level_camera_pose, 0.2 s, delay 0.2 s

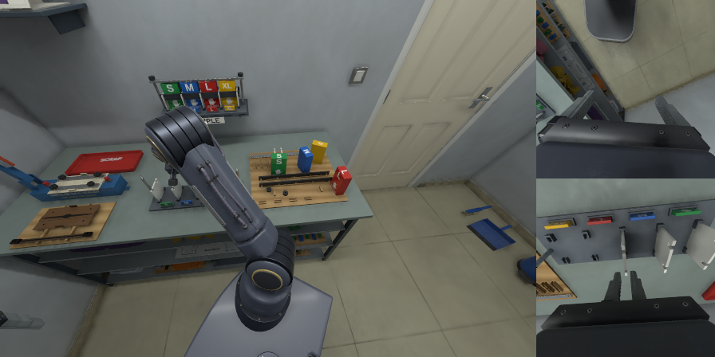R -345 594 536, -4 94 34, -99 -1 -11, 16. L -469 435 -39, 0 100 0, -45 0 -89, 110. Base. Head -63 49. Camera 737, 0 75 66, 100 0 0
R414649384496594534401499489016 L383609240500600500455500411110 B500500500 E500500

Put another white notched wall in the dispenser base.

R414648384496594534401499489016 B533468494 E501500
